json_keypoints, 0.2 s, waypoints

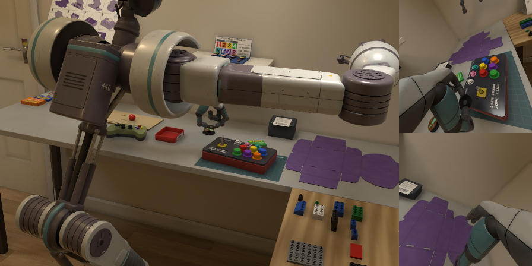R 714 -635 282, 0 0 -100, 99 -16 0, 119, tips 21 -14 152, 30 130 154, 6 130 155. L 613 -63 112, 0 1 -100, -68 73 1, 18, tips 24 -31 133, 26 -84 135, 9 -55 84. Base. Camera -881 -785 729, 83 43 -36, 48 -88 5
{"right": {"points": [713.8, -635.1, 401.6, 644.9, -623.3, 281.8, 782.1, -645.9, 281.4], "thumb": [21.3, -13.6, 151.9], "index": [29.9, 129.6, 153.6], "middle": [5.8, 130.3, 154.5]}, "left": {"points": [613.7, -64.8, 232.0, 600.5, -49.2, 112.3, 626.3, -77.1, 111.8], "thumb": [24.2, -31.2, 133.2], "index": [25.8, -84.3, 135.4], "middle": [8.5, -54.9, 84.2]}, "base": [0.0, 0.0, 0.000]}

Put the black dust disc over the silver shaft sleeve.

{"right": {"points": [713.7, -635.3, 402.2, 645.0, -623.4, 282.4, 782.2, -645.9, 282.1], "thumb": [21.2, -13.5, 151.9]}, "left": {"points": [606.3, -110.2, 229.0, 596.0, -96.5, 109.0, 618.5, -122.2, 109.0], "thumb": [24.1, -32.6, 132.0], "index": [25.5, -80.8, 133.8], "middle": [8.5, -54.9, 84.1]}, "base": [0.1, -0.2, 0.000]}
